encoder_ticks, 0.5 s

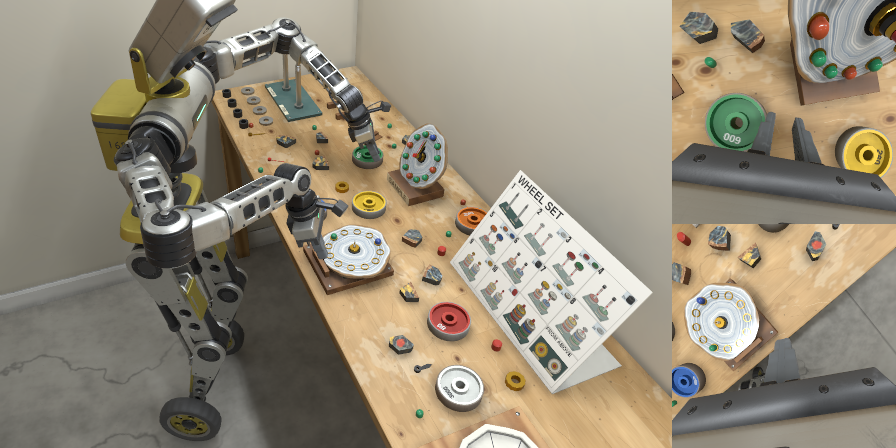R joints 108 63 -109 121 -99 74 59, 435 -251 173, 30 0 -96, 1 -100 0, 0. L joints 92 54 -111 98 -115 57 61, 534 293 73, 41 6 -91, 12 -99 -1, 25. Torso joints 466. Base. Camera 541 -1175 1088, -6 74 -66, 99 10 2
3280,2763,811,3421,925,2894,2715,0,3094,2667,787,3163,744,2702,2741,25,466,0,0,2048

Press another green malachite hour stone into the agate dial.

3280,2763,811,3420,925,2894,2715,0,3054,2737,812,2993,819,2612,2551,25,466,0,0,2048
